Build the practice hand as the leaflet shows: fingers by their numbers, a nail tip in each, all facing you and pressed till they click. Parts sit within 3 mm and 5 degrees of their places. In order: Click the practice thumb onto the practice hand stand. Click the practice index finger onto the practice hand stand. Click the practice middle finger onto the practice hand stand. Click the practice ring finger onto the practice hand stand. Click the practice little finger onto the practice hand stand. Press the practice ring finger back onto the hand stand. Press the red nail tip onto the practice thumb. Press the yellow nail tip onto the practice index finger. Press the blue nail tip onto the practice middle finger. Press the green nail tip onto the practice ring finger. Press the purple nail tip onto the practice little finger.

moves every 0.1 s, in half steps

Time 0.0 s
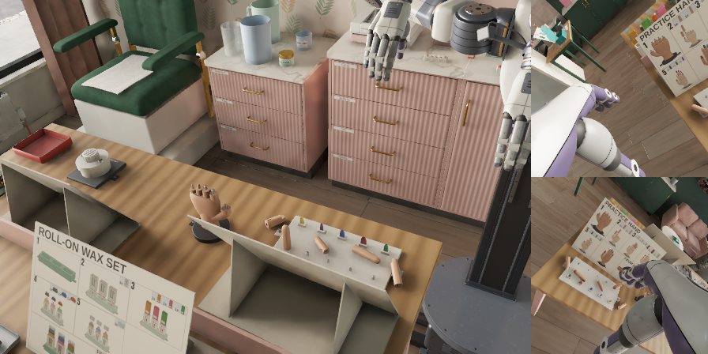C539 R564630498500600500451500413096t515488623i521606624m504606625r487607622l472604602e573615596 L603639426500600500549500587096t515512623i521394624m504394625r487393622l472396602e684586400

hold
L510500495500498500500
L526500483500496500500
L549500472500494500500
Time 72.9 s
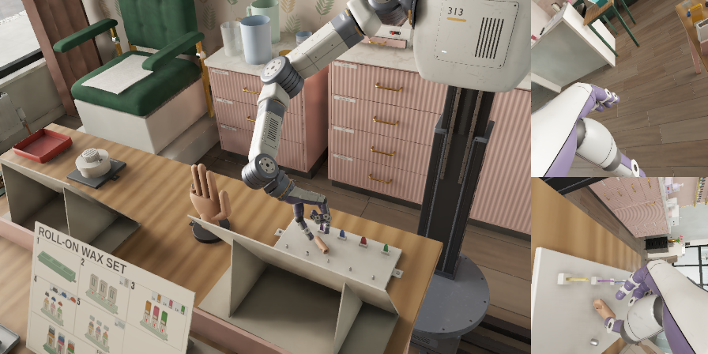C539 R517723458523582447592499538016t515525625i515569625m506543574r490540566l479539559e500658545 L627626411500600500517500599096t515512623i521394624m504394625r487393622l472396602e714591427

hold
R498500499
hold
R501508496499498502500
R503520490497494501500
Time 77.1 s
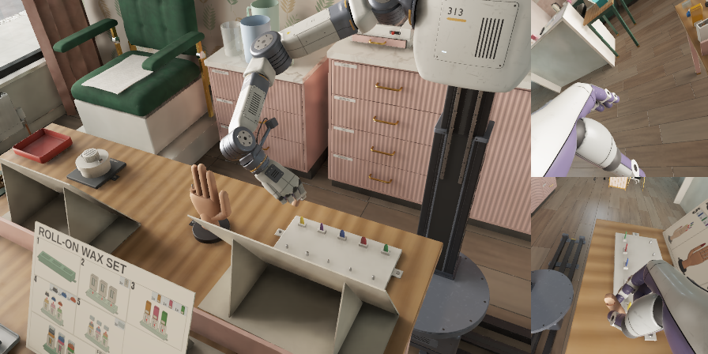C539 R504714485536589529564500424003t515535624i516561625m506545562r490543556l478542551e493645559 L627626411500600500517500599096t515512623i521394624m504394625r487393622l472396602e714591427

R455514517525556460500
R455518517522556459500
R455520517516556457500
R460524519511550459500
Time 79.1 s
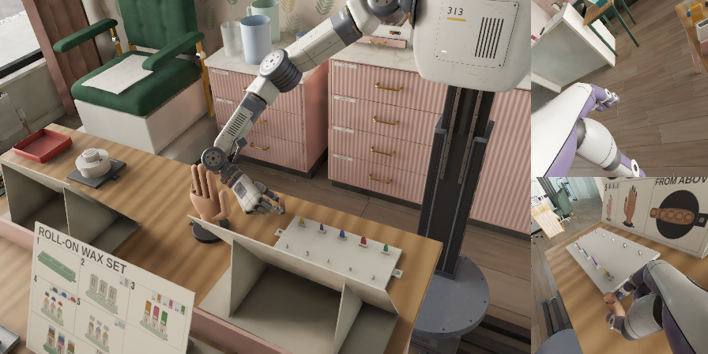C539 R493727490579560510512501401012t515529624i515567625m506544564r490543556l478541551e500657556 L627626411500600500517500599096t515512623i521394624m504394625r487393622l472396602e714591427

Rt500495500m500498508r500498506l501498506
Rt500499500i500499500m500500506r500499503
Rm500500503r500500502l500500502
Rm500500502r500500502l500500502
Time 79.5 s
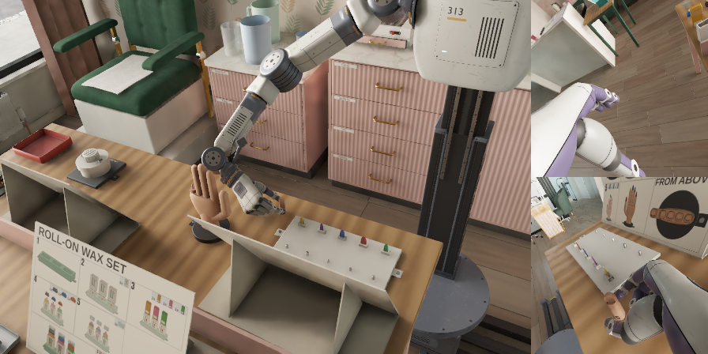C539 R493727490579560510512501401017t515524624i515569625m506543571r490541562l478540557e500657556 L627626411500600500517500599096t515512623i521394624m504394625r487393622l472396602e714591427

Rm500500502
Rr500500502
R500496500m500501502r500500502l500500502
R500472500499498504500r500500502
R502450501498494514500l501500501e477454545
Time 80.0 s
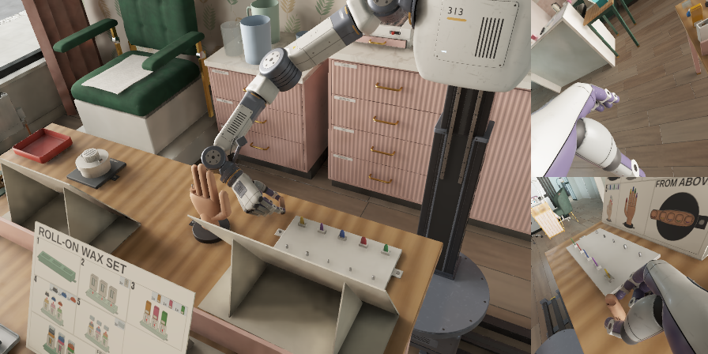C539 R493725490579561510512501401017t515525624i515569625m507543573r490541565l478539559e499655558 L627626411500600500517500599096t515512623i521394624m504394625r487393622l472396602e714591427

R504450499495484536500r500499501
R509466499489478553500r500499501
R511476499485474560500
R513480500482472563500
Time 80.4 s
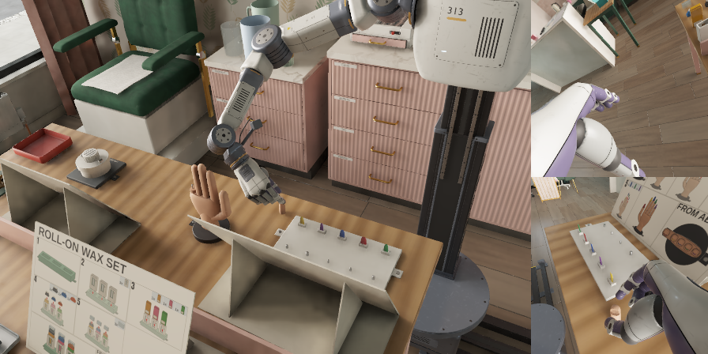C539 R493717490551585515527500404017t515525624i515569625m507543574r490540566l479539560e494642570 L627626411500600500517500599096t515512623i521394624m504394625r487393622l472396602e714591427

R513484500478474562500
R512490502475474559500
R510506503478478550500
R508526502482484536500
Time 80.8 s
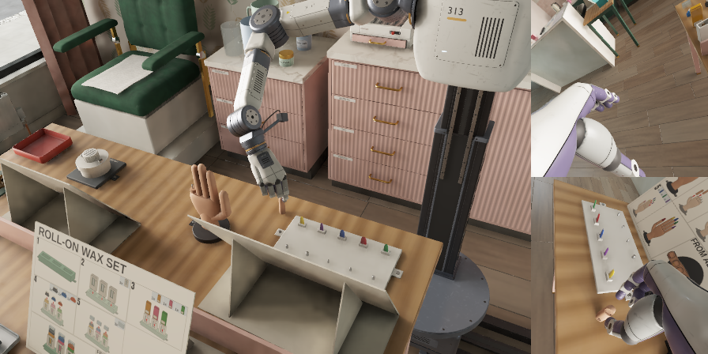C539 R494716490509600505544500410017t515525624i515569625m507543574r490540566l479539560e493633579 L628626411500600500517500599096t515512623i521394624m504394625r487393622l472396602e714591427

R504540501489490520500
R500542500
R498528499
R500510500
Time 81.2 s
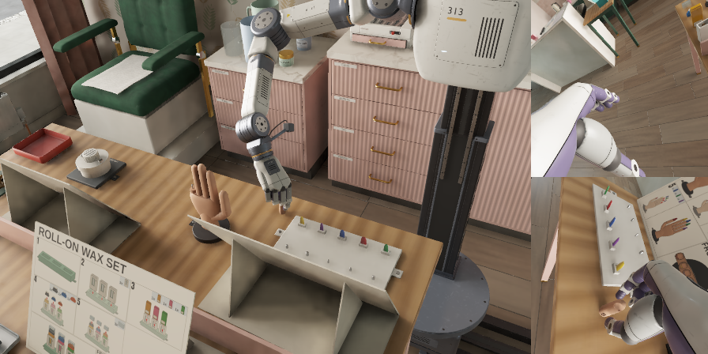C539 R494724490500600500548500412017t515525624i515569625m507543574r490540566l479539560e494635579 L627626411500600500517500599096t515512623i521394624m504394625r487393622l472396602e714591427

hold
hold
R502500501500504500500
R503500499500506500500t500505500i500495500
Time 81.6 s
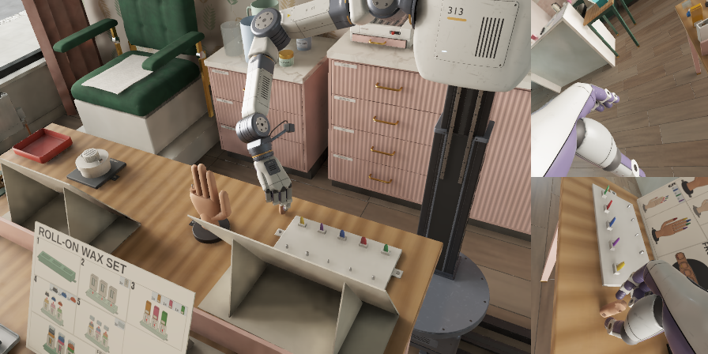C539 R494724490500600500547500412017t515525624i515569625m507543574r490540566l479539560e494635579 L628626411500600500517500599096t515512623i521394624m504394625r487393622l472396602e714591427

hold
Rt500505500i500495500
Rt500505500i500495500
Rt500504500i500495500
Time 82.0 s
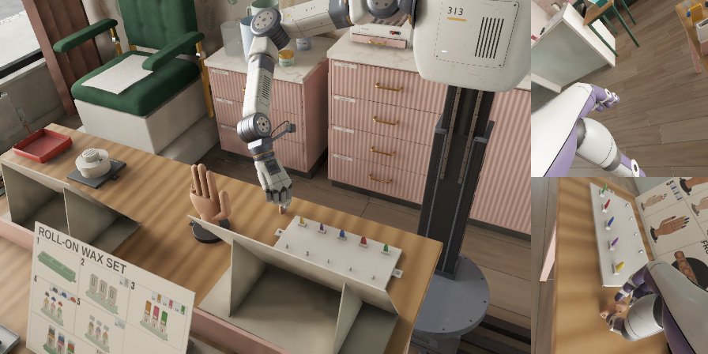C539 R495724490500600500546500411010t515530624i515565625m507544574r490540566l479539560e494635579 L627626411500600500517500599096t515512623i521394624m504394625r487393622l472396602e714591427

Rt500504500i501495500
Rt500505500i501495500
Rt500503499i501496499
Rt501510497i502490497m500500498r500500498l500500498
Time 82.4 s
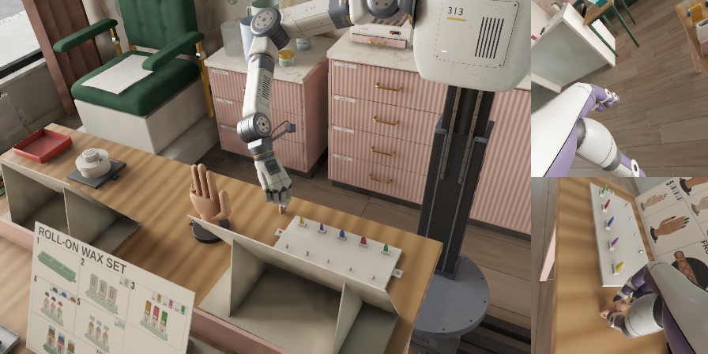C539 R495724490500600500546500411005t515533625i516560626m507544574r490540566l479539560e494635579 L627626411500600500517500599096t515512623i521394624m504394625r487393622l472396602e714591427

Rt502517494i503484494m500500497r500500497
Rt502519493i503483493m500500497l500500497
Rt502519493i502481492m500500497r500500497
R500494500i502481493m500500497r500500497l501501498
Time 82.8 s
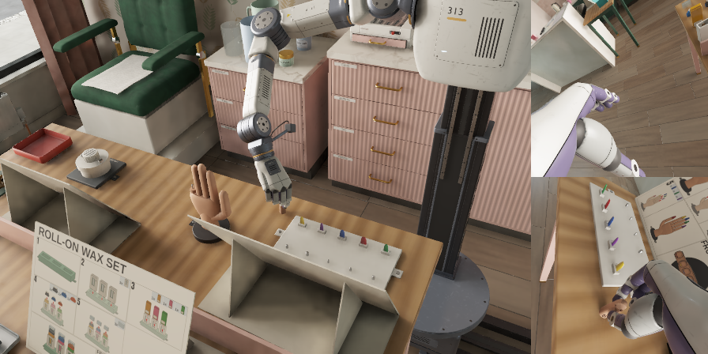C539 R495724490500600500546500411002t515534624i517559625m507544570r490540563l479539557e494635579 L627626411500600500517500599096t515512623i521394624m504394625r487393622l472396602e714591427

R500468500m500500497l501501498
R496436501500502500500m500500497r500500497l501501498
R475414500500510500500
R452404499500520500500m500500497r500501497l500500498
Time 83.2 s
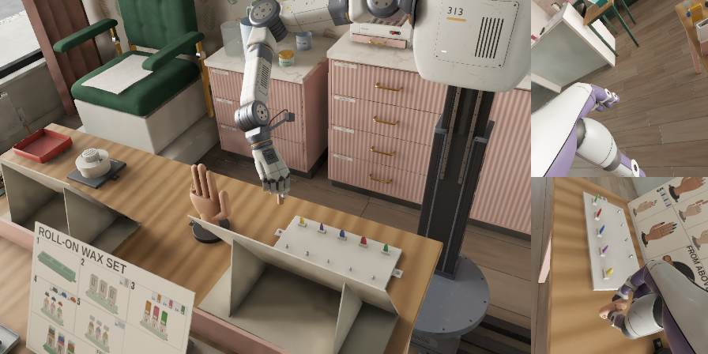C539 R492713490500600500543500410002t515535624i518559626m507544567r490540560l479541554e494628582 L627626411500600500517500599096t515512623i521394624m504394625r487393622l472396602e714591427

R435404498500528500500
R427408498500532500500t503518494m500500497r500501498l500500498
R423414498500534500500
R419418497500534500500
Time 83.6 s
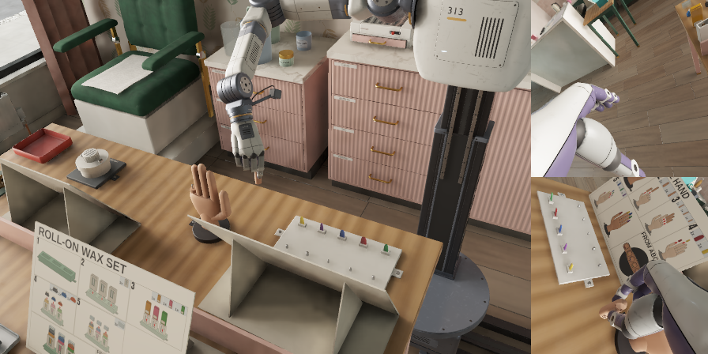C539 R478693490500600500522500402002t515534624i518559626m507544564r490541557l479541552e494619586 L627626411500600500517500599096t515512623i521394624m504394625r487393622l472396602e714591427

R413426497500538500500t504518493m500501499r499501499l500501499
R404440499500542500500
R394458497500546500500
R389476494500546500500i501481492r500502499
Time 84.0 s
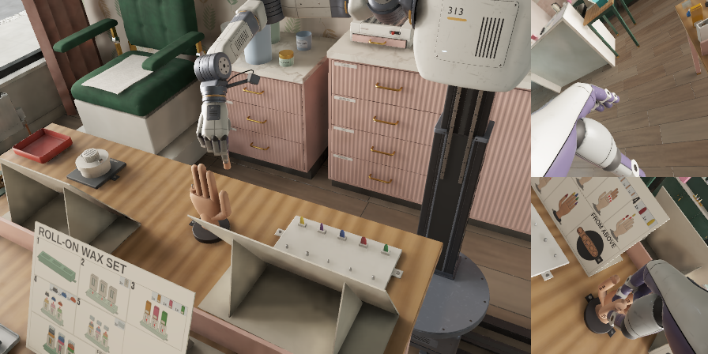C539 R460680489500600500496500400003t516534624i518559626m507545563r490542556l478541551e493618585 L628626411500600500517500599096t515512623i521394624m504394625r487393622l472396602e714591427

R390492488500544500500e486528458
R404502480502538501500
R431508465501522503500
R460514456
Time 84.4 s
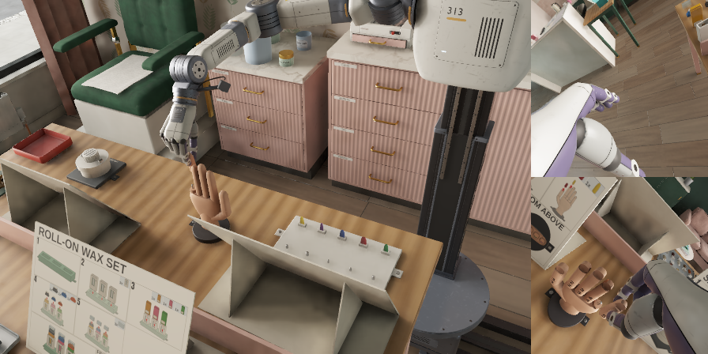C539 R437679485501600500466501406003t516534624i516559625m507545563r490543556l478542551e490625574 L627626411500600500517500599096t515512623i521394624m504394625r487393622l472396602e714591427

R483510469
R495504488499500502500
hold
hold
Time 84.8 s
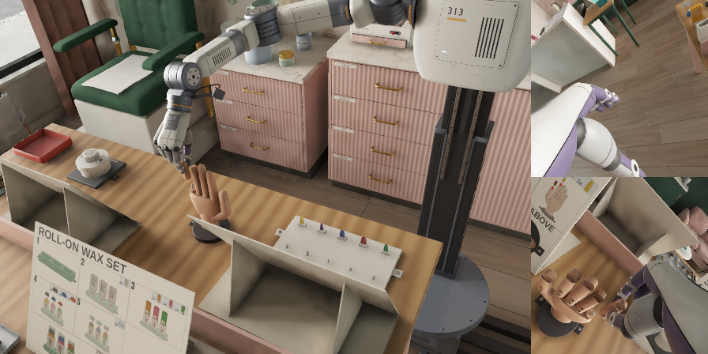C539 R435680481500600500465500406003t516534624i516559625m507545563r490543556l478542551e490628570 L627626410500600500517500599096t515512623i521394624m504394625r487393622l472396602e714591427

hold
hold
R501502498
R501502498
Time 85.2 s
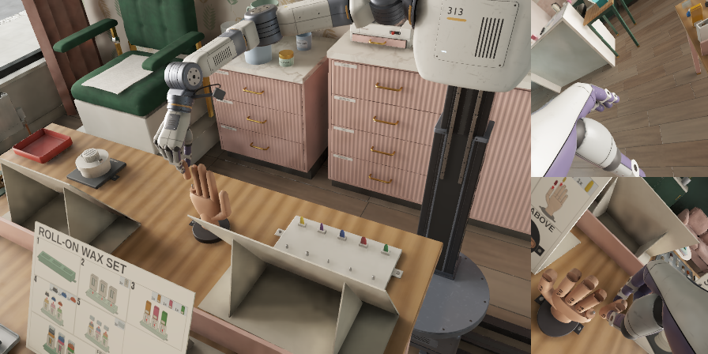C539 R435680481500600500465500406003t516534624i516559625m507545563r490543556l478542551e490628570 L627626411500600500517500599096t515512623i521394624m504394625r487393622l472396602e714591427

hold
hold
hold
hold
R500502500
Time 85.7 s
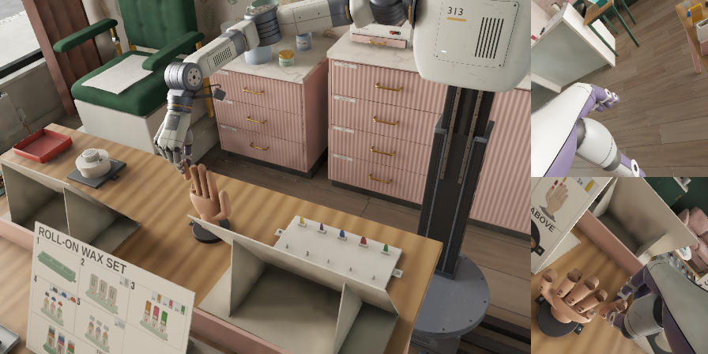C539 R435681481500600500465500406003t516534624i516559625m507545563r490543556l478542551e490628570 L627626411500600500517500599096t515512623i521394624m504394625r487393622l472396602e714591427

R504506499497498501500
R508508501495496503500t501518494
R508508501495496503500
R508508501495496503500
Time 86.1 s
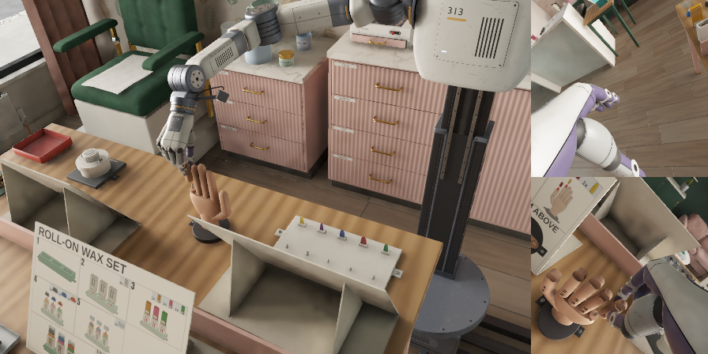C539 R436682480499600498467497406003t516534624i516559625m507545563r490543556l478542551e490628571 L627626411500600500517500599096t515512623i521394624m504394625r487393622l472396602e714591427

R506508500495496503500
R504510499
R503510499
R501512498
